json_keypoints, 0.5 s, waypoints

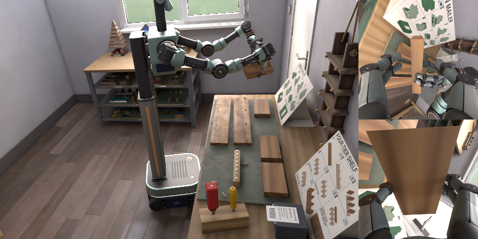R 655 -22 1064, -8 69 -72, -22 69 69, 93, tips 0 -57 146, 12 53 147, -12 53 147. L 706 72 1122, 22 -69 -69, 22 -65 73, 70, tips 0 44 145, 12 -43 147, -12 -43 147. Base. Camera 89 -1801 1784, 0 86 -51, 99 -6 -10
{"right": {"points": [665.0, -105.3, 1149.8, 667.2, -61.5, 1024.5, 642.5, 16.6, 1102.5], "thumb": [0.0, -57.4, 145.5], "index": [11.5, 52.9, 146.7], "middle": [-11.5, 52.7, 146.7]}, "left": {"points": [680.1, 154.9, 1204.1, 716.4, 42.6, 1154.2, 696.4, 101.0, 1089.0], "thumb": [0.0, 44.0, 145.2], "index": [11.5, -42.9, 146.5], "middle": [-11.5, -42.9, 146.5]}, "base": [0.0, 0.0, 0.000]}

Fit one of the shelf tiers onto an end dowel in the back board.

{"right": {"points": [665.0, -105.8, 1150.5, 665.7, -56.8, 1030.4, 644.1, 11.1, 1098.3], "thumb": [0.0, -15.1, 140.0], "index": [11.5, 19.0, 142.8], "middle": [-11.5, 19.8, 142.8]}, "left": {"points": [694.1, 113.7, 1157.4, 728.5, 7.1, 1101.5, 710.8, 52.4, 1049.6], "thumb": [0.0, 34.2, 145.2], "index": [11.5, -33.2, 146.5], "middle": [-11.5, -33.2, 146.5]}, "base": [-0.2, 0.1, 0.000]}
